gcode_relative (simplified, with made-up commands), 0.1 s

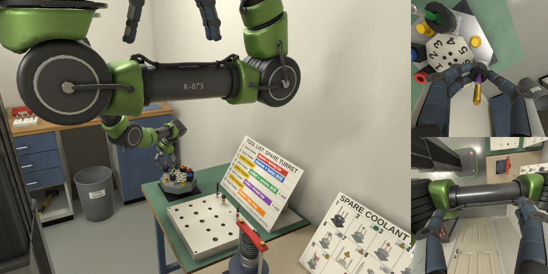R 258 -221 1616, 0 0 -100, 100 0 0, 126, tips 0 -75 146, 12 74 147, -12 74 147. L 469 551 916, 1 -1 -100, -80 60 -1, 22, tips 0 20 144, 12 -20 146, -12 -17 146. Base. Camera 85 -691 1639, 41 83 -39, 90 -44 0

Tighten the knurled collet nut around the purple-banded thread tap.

T2 G91 G1 X0.6 Y0.0 Z0.3 A0.0 B0.0 C-12.1 S6.8
